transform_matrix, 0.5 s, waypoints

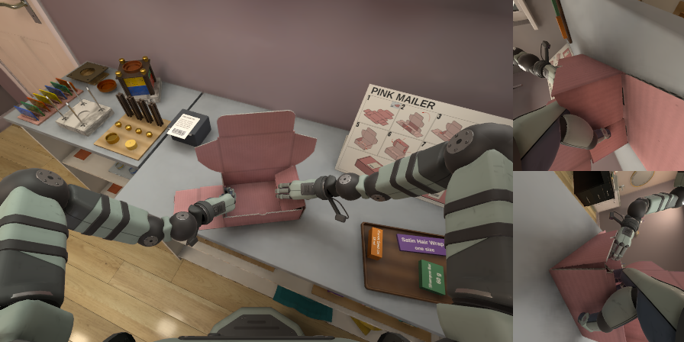R 510 -115 44, 47 15 -87, -9 99 12, 62, tips 13 13 105, 18 89 103, 3 86 104, -10 79 102. L 503 101 43, 82 9 -57, -11 99 -1, 0, tips 13 -34 104, 18 -43 106, 3 -44 105, -10 -43 103. Base. Head 0 54. Camera 124 2 710, 58 0 -81, 0 -100 0
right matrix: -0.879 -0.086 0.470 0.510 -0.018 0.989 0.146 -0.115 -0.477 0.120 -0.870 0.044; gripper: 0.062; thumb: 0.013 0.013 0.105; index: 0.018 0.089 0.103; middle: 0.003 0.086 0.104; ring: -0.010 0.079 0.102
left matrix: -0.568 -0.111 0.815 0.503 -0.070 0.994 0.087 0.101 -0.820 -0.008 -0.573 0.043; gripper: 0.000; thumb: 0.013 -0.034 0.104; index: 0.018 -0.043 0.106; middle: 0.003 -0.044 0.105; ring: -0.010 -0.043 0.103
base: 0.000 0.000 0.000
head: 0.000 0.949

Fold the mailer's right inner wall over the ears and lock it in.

right matrix: -0.879 -0.085 0.469 0.511 -0.018 0.989 0.146 -0.116 -0.476 0.120 -0.871 0.043; gripper: 0.042; thumb: 0.014 0.022 0.103; index: 0.017 0.069 0.105; middle: 0.003 0.073 0.105; ring: -0.010 0.074 0.102
left matrix: -0.569 -0.111 0.815 0.505 -0.070 0.994 0.086 0.100 -0.819 -0.009 -0.574 0.042; thumb: 0.017 -0.065 0.086; index: 0.016 -0.022 0.095; middle: 0.004 -0.035 0.101; ring: -0.009 -0.039 0.100
base: 0.000 0.000 -0.001
